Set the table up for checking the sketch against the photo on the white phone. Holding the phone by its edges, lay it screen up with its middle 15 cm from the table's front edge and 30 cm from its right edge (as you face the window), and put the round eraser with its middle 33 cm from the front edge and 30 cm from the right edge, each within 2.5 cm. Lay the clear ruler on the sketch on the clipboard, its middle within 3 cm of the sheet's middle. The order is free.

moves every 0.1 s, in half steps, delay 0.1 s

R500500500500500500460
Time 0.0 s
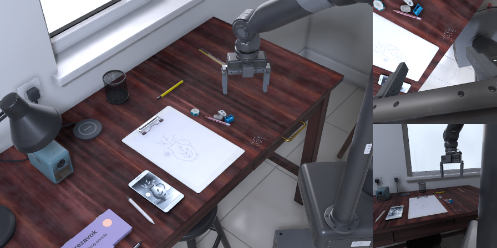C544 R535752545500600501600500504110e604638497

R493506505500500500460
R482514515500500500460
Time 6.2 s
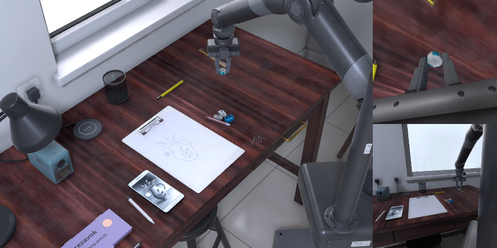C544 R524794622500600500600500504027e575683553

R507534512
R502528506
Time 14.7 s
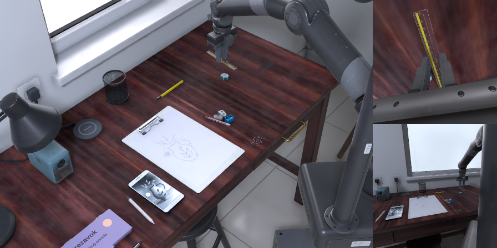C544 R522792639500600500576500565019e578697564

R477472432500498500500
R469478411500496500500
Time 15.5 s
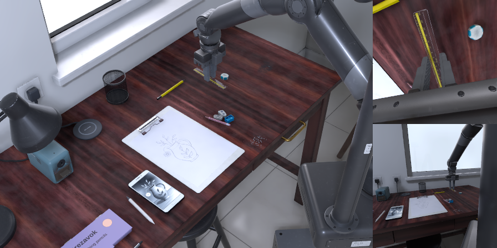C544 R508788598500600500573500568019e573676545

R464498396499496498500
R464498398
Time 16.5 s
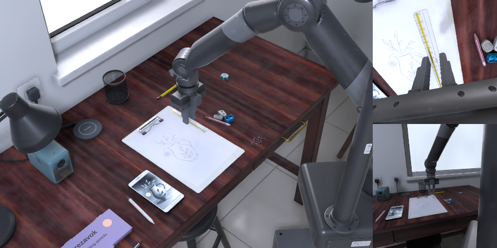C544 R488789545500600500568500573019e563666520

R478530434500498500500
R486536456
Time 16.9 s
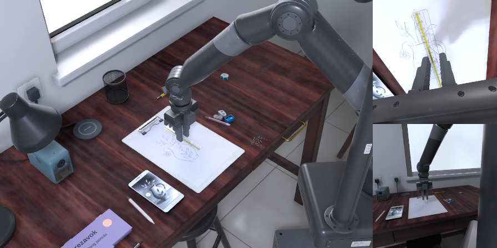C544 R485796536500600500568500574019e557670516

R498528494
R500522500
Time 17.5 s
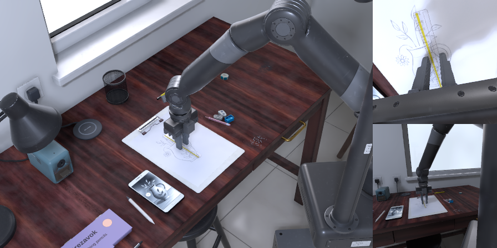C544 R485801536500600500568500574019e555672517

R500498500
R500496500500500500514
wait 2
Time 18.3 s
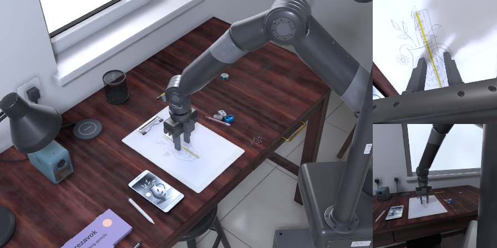C544 R485800536500600500568500574033e555672517

hold
R500484500
R499466496500500500540
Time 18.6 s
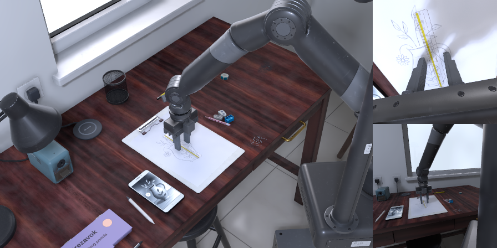C544 R485800536500600500568500574033e556672517

R492450479500500500540
R484446457500498500540
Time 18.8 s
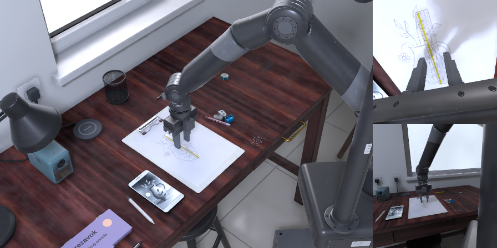C544 R485796536500600500568500574033e557669515

R473454431500498500540
R466472413500500500540
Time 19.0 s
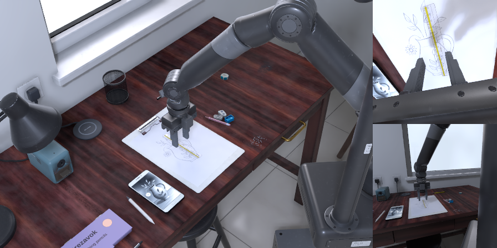C544 R483790530500600500567500574048e558667511

R461486399500500500540
R461496399500498500540
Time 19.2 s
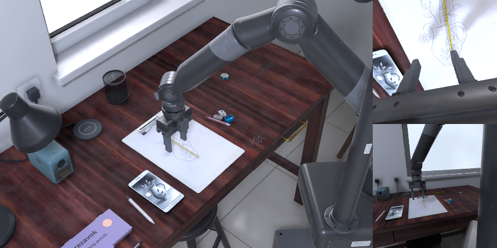C544 R479788520500600500567500574066e556667506

R461500399500498500532
R461502401
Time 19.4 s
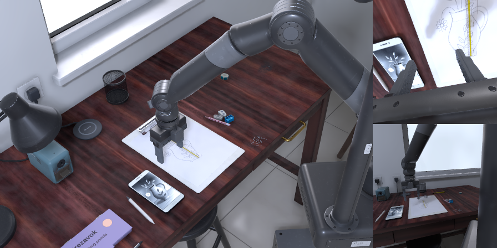C544 R473788507500600501567500575089e553668501

R464506409
R469512422
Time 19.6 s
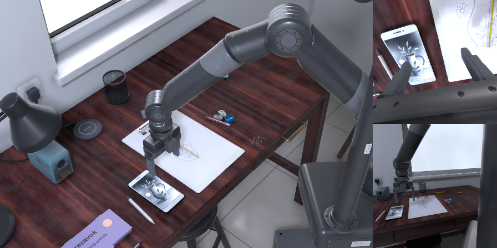C544 R470788500500600501567500575102e550670496

R477518444
R486522462
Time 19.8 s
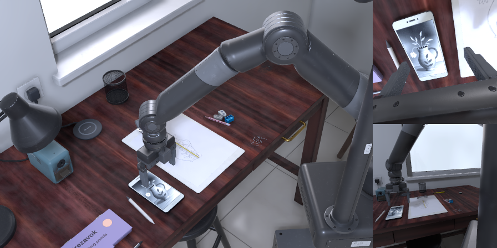C544 R467789492500600501567500575103e548672493

R493522481498500501500
R497518492
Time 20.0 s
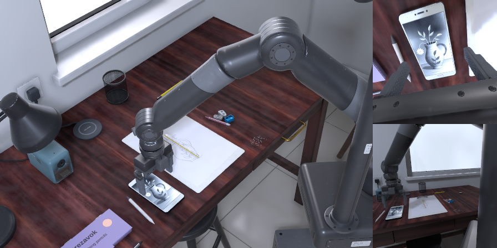C544 R466792489500600501567500575103e546674492

R500512500
hold
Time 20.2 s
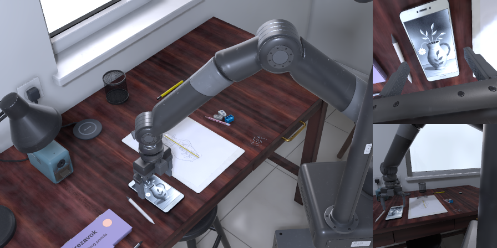C544 R466794489500600500567500575103e546674492

hold
hold
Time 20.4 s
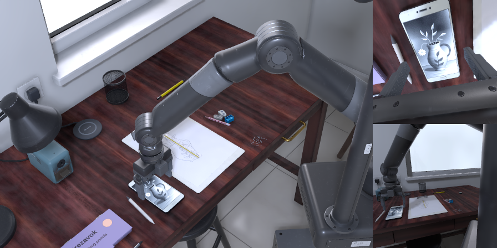C544 R466794489500600500567500575103e546674492

R501510502
R499522503
R499530503
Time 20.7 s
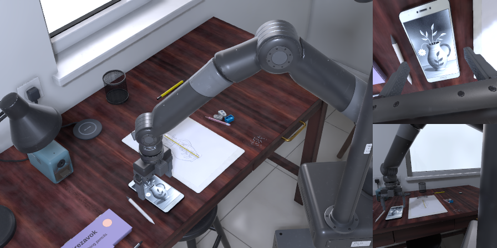C544 R466796489500600500567500575103e545676493

R500528500
R500522500
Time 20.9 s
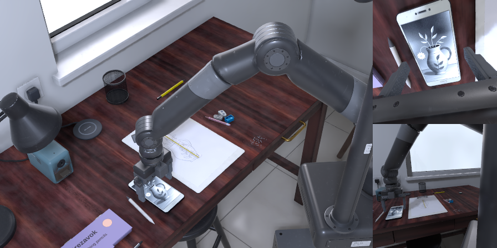C544 R466799489500600500567500575103e544677493

R500514500
hold
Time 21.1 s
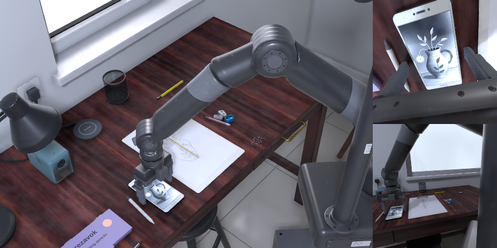C544 R465801489500600500567500575103e543678493

hold
R500500500
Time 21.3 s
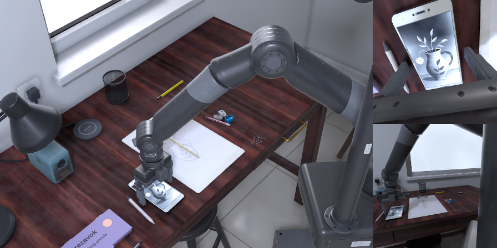C544 R465801489500600500567500575103e543678493

hold
R500500500500500500476
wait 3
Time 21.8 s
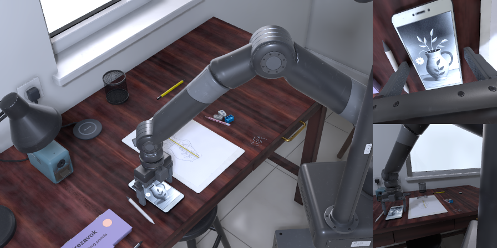C544 R465801489500600500567500575096e543678493

hold
hold
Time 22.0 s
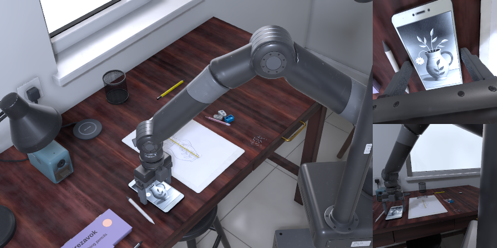C544 R465801489500600500567500575085e543678493

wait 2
R500498500
R500490500500500500490
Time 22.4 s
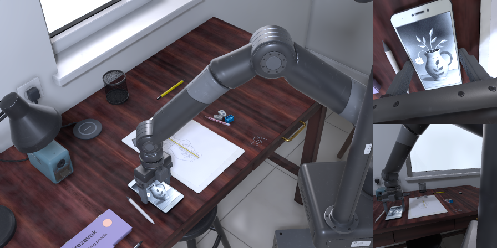C544 R465801489500600500567500575085e543678493

R500480500
R500466500
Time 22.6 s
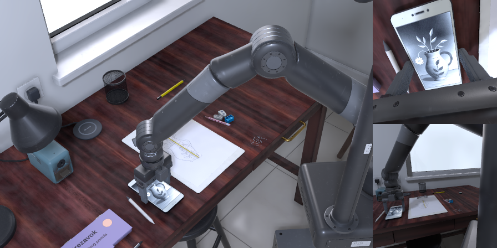C544 R465799489500600500567500575085e544677493

R500456500
R500466500
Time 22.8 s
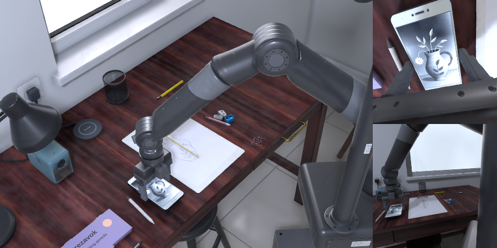C544 R465795489500600500567500575085e545675493

hold
hold
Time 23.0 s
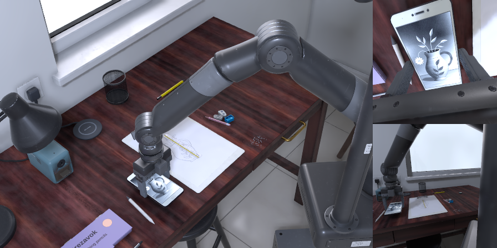C544 R466794489500600500567500575085e546674493

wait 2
R508488510
R519478523
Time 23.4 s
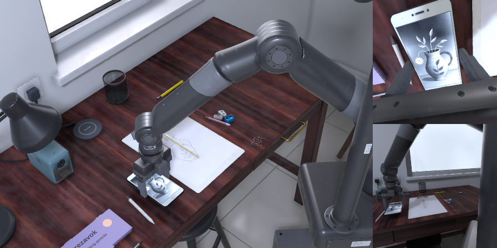C544 R466793490500600500567500575085e546674493

R535470543
R549472559
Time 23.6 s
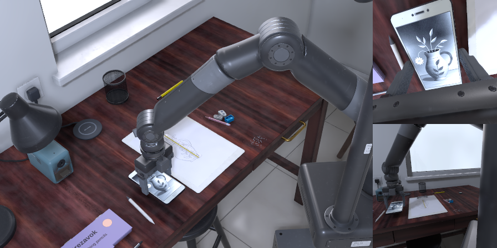C544 R468791492500600500566500575085e549671495

R563478573
R570488581
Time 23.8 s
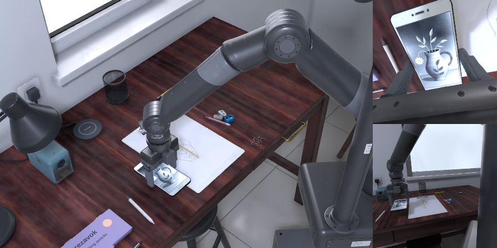C544 R476788501499600500567501575085e554666498

R574494584
R574498586
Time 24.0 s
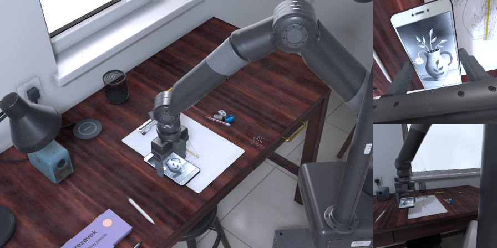C544 R484788510499600500567501575085e559663503

R574498586
R572498586
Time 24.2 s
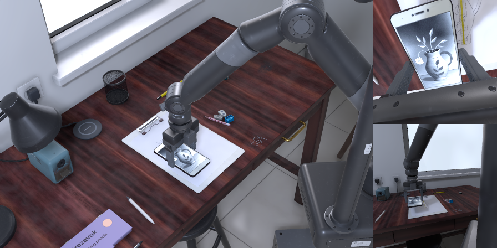C544 R490788516499600500567501575085e564660507

R572498584
R574500584502502499500
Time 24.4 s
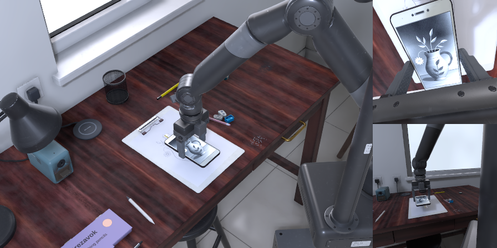C544 R497788525500600500566501575085e568658511

R574498584
R574498584
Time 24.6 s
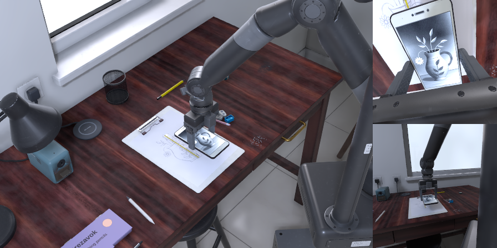C544 R507788536500600500567500574085e573656514

R574498584
R572498584
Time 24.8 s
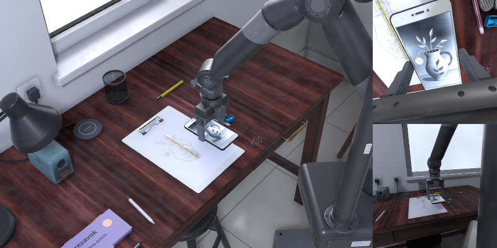C544 R515788544500600500567500574085e577655517

R572498586
R574498586
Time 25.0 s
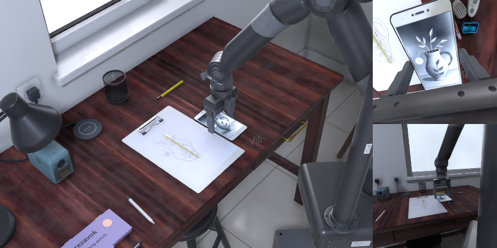C544 R523788553500600500567500574085e581654521

R574498584
R572498584500502500500
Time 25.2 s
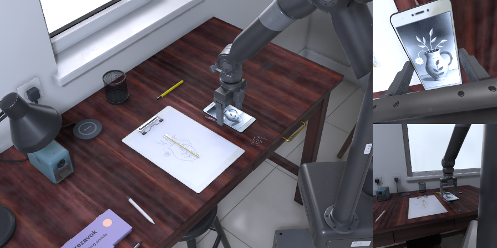C544 R531788562500600500567500574085e586653525

R572498584
R574500584
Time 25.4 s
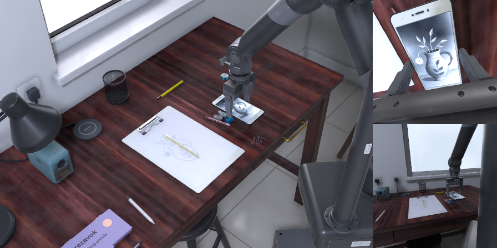C544 R538788571500600500568500574085e590653529

R574502584
R571506583
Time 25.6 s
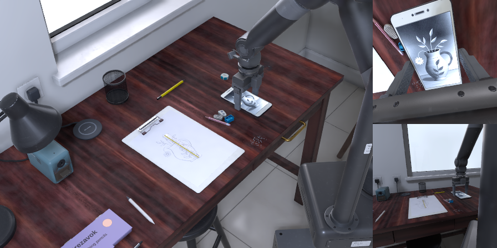C544 R544788577500600500568500574085e594654533

R560516571
R548530555
